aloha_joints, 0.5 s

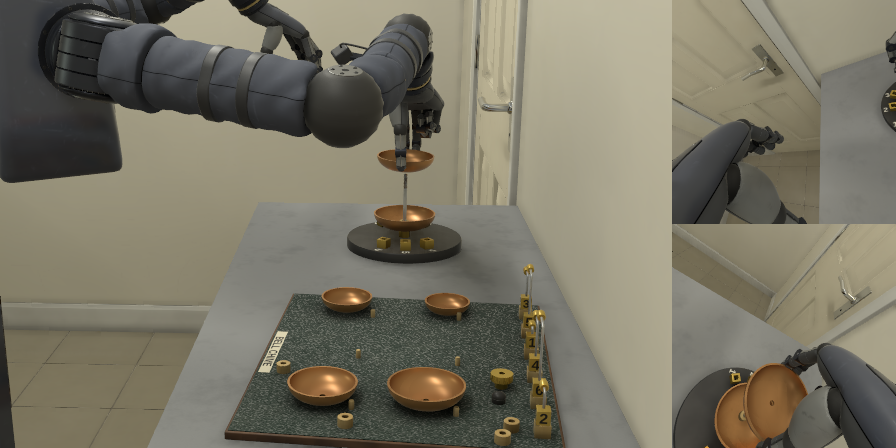R joints 78 52 -72 102 85 -62 -1, 562 -172 153, 1 0 -100, 65 76 1, 84, tips 15 -1 125, 24 100 126, 7 97 125, -10 43 56, -22 42 51. L joints 94 39 -74 123 66 -98 78, 484 105 247, 0 0 -100, -100 0 0, 96, tips 15 12 123, 21 -106 124, 4 -106 125, -13 -107 122, -28 -104 102. Torso joints 700. Base. Camera -248 -1460 491, 45 85 -29, 88 -47 0
[1.642, 0.681, -1.294, 2.141, 1.145, -1.715, 1.367, 1.00, 0.015, 0.012, 0.123, 0.021, -0.106, 0.124, 0.004, -0.106, 0.125, -0.013, -0.107, 0.122, -0.028, -0.104, 0.102, 1.354, 0.914, -1.260, 1.779, 1.478, -1.081, -0.024, 0.88, 0.015, -0.001, 0.125, 0.024, 0.100, 0.126, 0.007, 0.097, 0.125, -0.010, 0.043, 0.056, -0.022, 0.042, 0.051, 0.700, 0.000, 0.000, 0.000]

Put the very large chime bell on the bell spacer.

[1.642, 0.681, -1.294, 2.142, 1.145, -1.716, 1.368, 1.00, 0.015, 0.012, 0.123, 0.021, -0.106, 0.124, 0.004, -0.106, 0.125, -0.013, -0.107, 0.122, -0.028, -0.104, 0.102, 1.334, 0.920, -1.264, 1.783, 1.467, -1.063, -0.030, 0.72, 0.015, 0.010, 0.126, 0.024, 0.095, 0.126, 0.007, 0.092, 0.126, -0.010, 0.043, 0.055, -0.021, 0.041, 0.051, 0.700, 0.000, 0.000, 0.000]
